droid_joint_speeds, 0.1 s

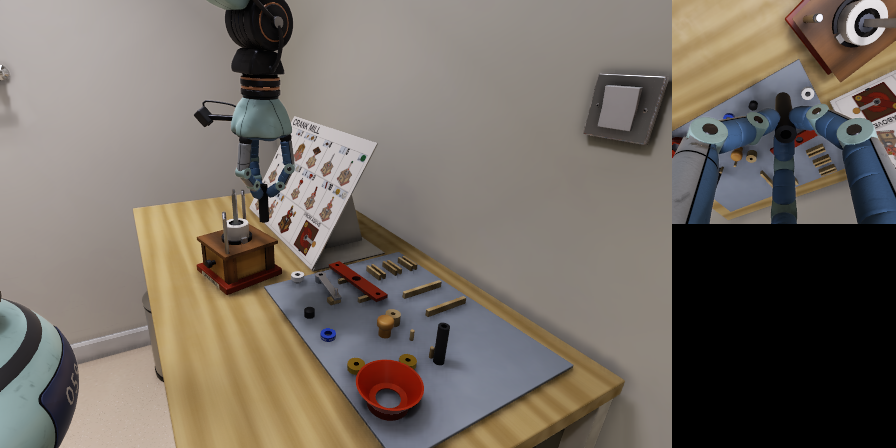R joints -17 15 115 1 45 -17, 403 133 219, -1 4 -100, 84 55 1, 10, tips 0 -12 146, 12 6 147, -11 6 146. Torso joints 317. Base. Camera 210 -494 428, 43 81 -39, 89 -46 3

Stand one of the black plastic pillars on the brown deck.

[-0.43, -0.20, 0.16, -0.04, 0.03, 0.45, 1.00, 0.000, 0.000, 0.000, 0.000, 0.000, 0.000, 0.000, 0.000, 0.000, 0.000, 0.000, 0.000, 0.00]
